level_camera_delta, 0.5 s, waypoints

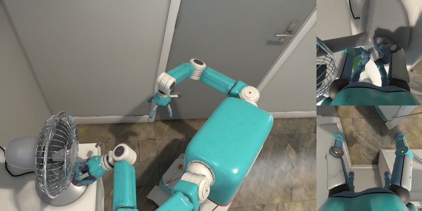R 141 992 705, 0 100 0, -62 0 -78, 126, tips 0 -73 123, 72 0 123, 0 72 123, -72 0 123. L -194 916 306, -82 53 -19, 21 59 78, 20, tips 0 26 122, 8 0 115, 0 -8 115, -26 0 122. Camera 982, 11 80 59, 99 -13 0

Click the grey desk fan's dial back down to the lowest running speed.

R500500500 L500498501501500500502t500502500i502500500m500498500r498500500
